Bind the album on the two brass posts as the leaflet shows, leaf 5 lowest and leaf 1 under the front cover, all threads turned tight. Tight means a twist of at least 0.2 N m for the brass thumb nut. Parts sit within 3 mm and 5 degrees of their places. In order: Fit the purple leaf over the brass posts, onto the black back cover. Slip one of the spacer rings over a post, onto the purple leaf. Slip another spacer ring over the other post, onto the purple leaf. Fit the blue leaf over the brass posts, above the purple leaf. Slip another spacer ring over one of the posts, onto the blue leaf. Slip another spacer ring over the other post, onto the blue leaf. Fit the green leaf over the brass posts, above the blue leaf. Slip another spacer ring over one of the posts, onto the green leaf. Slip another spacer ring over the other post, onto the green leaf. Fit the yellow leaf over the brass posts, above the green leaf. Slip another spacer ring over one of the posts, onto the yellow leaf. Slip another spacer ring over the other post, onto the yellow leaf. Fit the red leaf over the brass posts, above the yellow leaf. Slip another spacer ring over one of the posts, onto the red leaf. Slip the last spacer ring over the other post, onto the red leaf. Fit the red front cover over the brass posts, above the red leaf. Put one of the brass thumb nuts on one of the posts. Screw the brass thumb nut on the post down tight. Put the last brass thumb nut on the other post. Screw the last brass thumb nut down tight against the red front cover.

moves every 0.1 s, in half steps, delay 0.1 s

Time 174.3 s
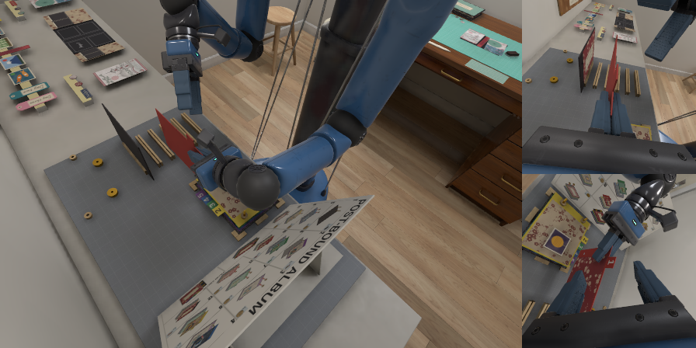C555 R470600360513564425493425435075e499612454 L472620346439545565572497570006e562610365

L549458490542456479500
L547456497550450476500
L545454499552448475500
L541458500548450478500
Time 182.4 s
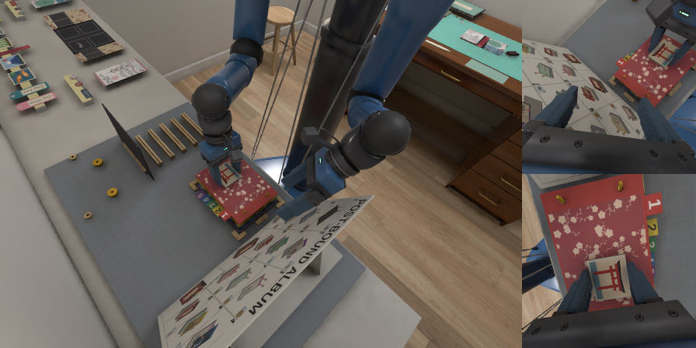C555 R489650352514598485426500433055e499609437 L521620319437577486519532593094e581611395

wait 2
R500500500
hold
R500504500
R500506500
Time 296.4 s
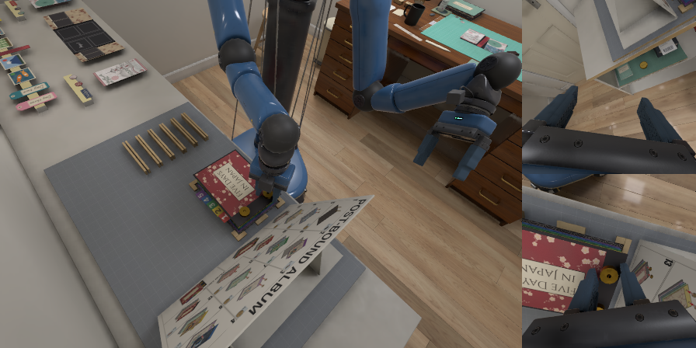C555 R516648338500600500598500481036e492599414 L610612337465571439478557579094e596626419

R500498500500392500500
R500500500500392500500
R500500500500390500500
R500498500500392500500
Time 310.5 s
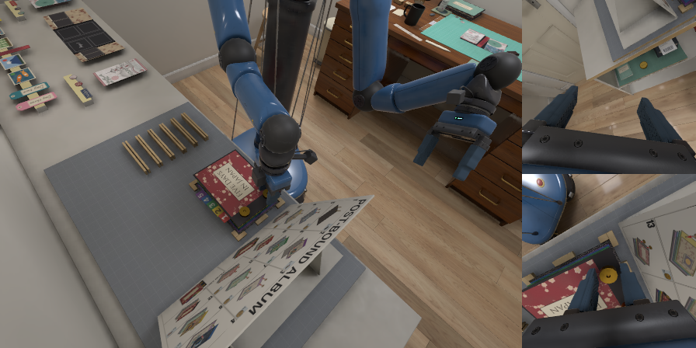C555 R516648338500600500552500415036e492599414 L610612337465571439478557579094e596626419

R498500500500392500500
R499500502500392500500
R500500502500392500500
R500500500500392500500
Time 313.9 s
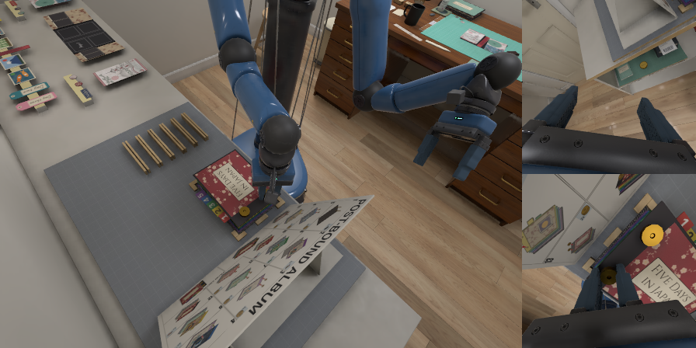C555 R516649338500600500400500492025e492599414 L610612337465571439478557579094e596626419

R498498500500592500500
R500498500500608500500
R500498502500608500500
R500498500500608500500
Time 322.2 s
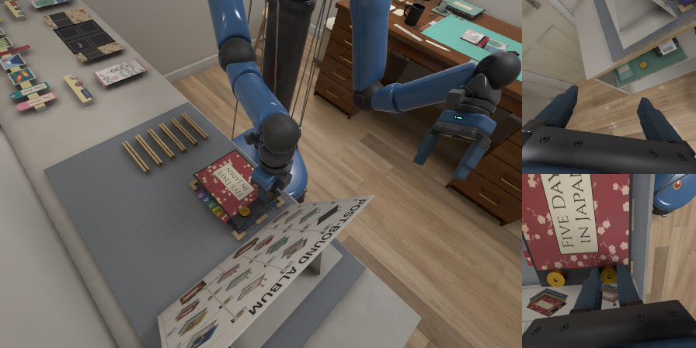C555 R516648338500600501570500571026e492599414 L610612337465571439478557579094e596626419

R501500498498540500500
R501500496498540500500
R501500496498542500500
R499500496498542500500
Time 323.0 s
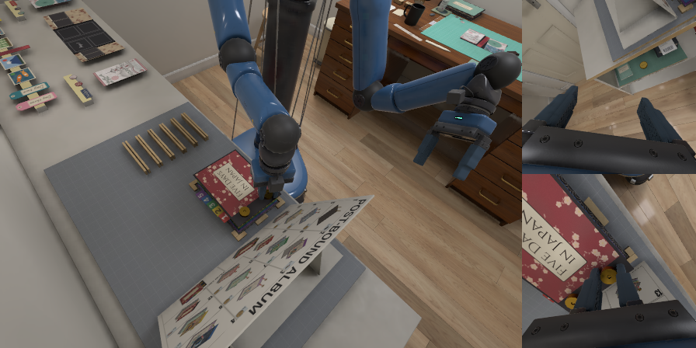C555 R516648338500600501599500516026e492599414 L610612337465571439478557579094e596626419

R499500496500542500500
R500500498498542500500
R500500500498542500500
R499500502500542500500
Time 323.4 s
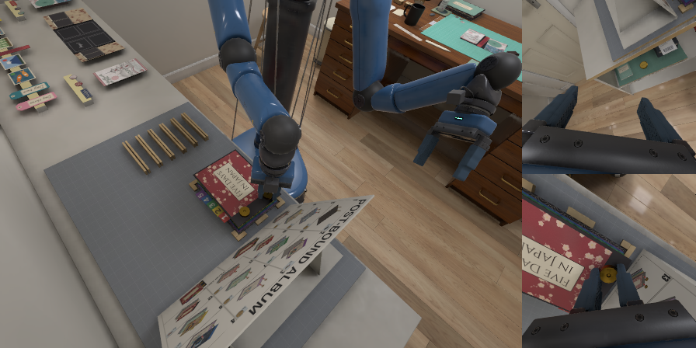C555 R516649338500600500599500484026e492599414 L610613337465571439478557579094e596626419

R500500502500540500500
R500500500500540500500
R500500500500540500500
R500500500500542500500
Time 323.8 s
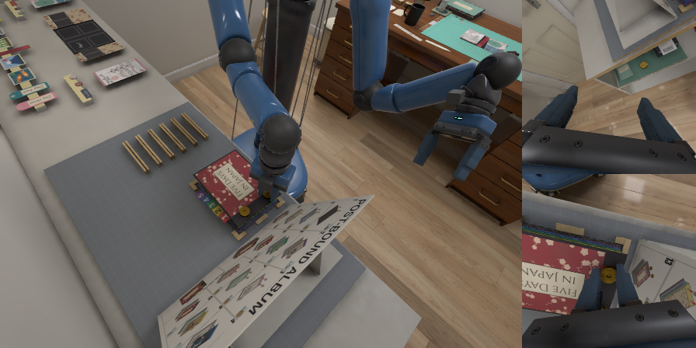C555 R516649338500600500587500451025e492599414 L610612337465571439478557579094e596626419

R500500500500542500500
R500500500500542500500
R500500500500542500500
R500500500500532500500
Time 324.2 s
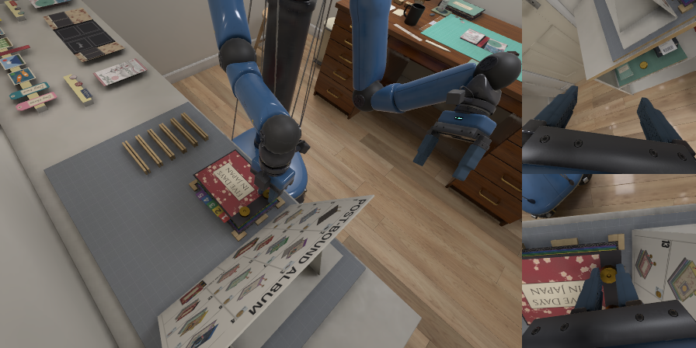C555 R516649338500600500571501430024e492599414 L610612337465571439478557579094e596626419

R500500500500522500500
R500498500500516500500
R500498500500516498500
R500498500500516498500
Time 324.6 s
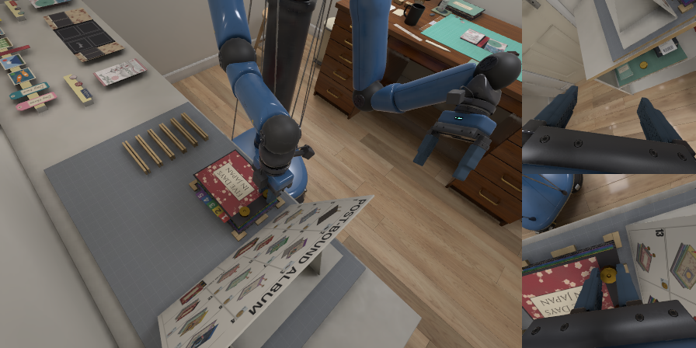C555 R516649338499600501558501418025e492599414 L610612337465571439478557579094e596626419

R500500500500514500500
R500500500500510500500
hold
hold
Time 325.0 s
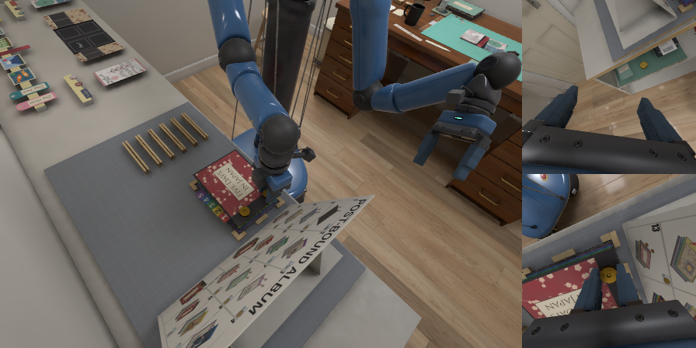C555 R516649338500600500550500413026e492599414 L610612337465571439478557579094e596626419

R500500500498502500517
hold
hold
hold
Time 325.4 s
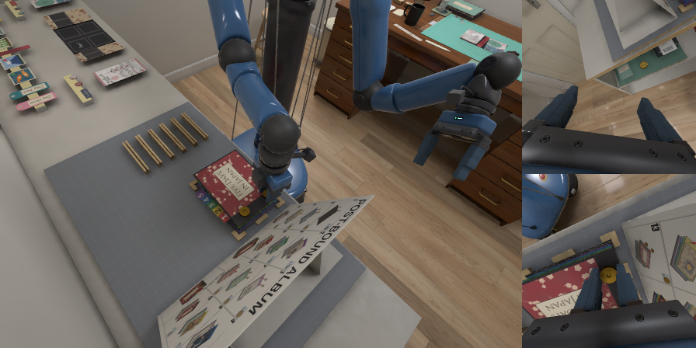C555 R516649338500600500550500413026e492599414 L610612337465571439478557579094e596626419

hold
hold
hold
hold
R500492500
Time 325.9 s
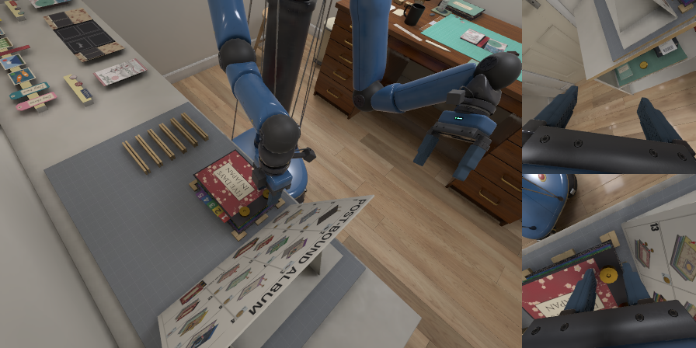C555 R516649338500600500549500413043e492599414 L610612337465571439478557579094e596626419

R500484500
R500470500
R500456500500500500540
R500448500500500500540
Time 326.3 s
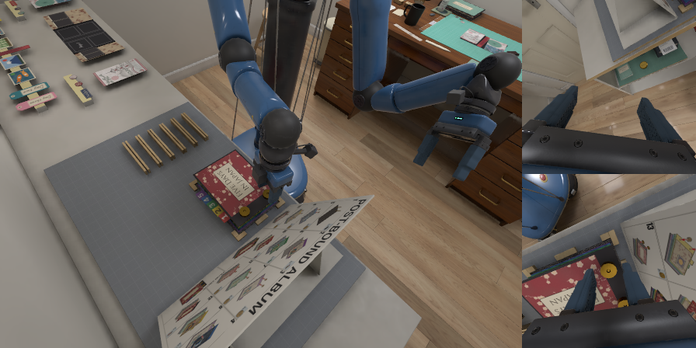C555 R516644338500600500549500413043e492599414 L610613337465571439478557579094e596626419

R500448500502500500540
R500460500502500500540
R500478500500500500540
R500490500
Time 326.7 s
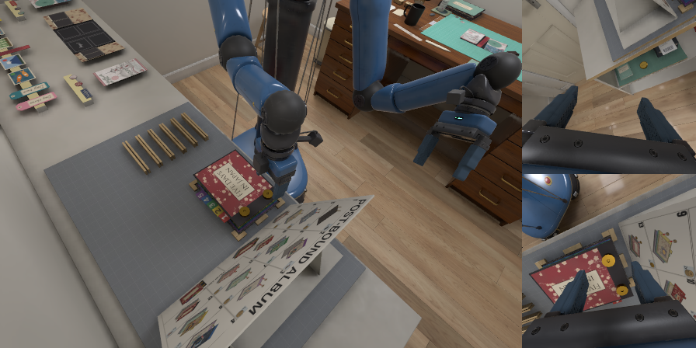C555 R516634338500600500549500413082e493596412 L610612337465571439478557579094e596626419

hold
hold
hold
hold
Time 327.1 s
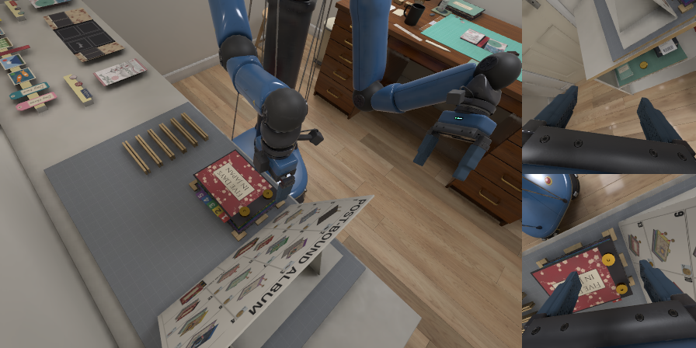C555 R516633338500600500549500413094e493596411 L610612337465571439478557579094e596626419

hold
hold
hold
hold
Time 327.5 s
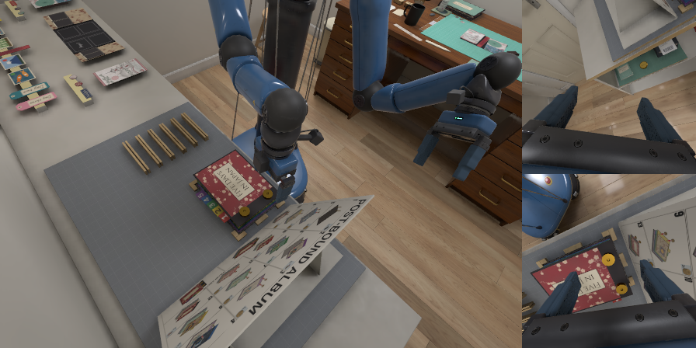C555 R516633338500600500549500413094e493596411 L610612337465571439478557579094e596626419

hold
hold
hold
hold
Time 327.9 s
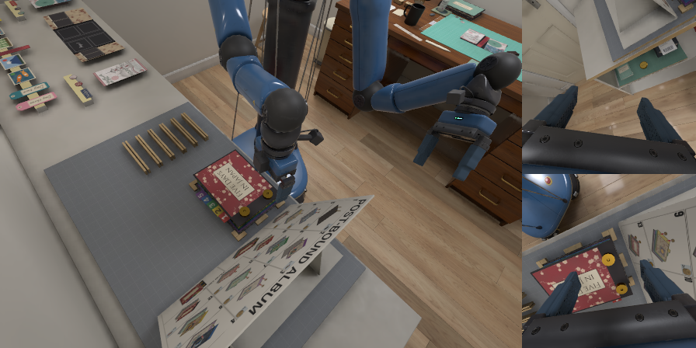C555 R516633338500600500549500413094e493596411 L610612337465571439478557579094e596626419

done
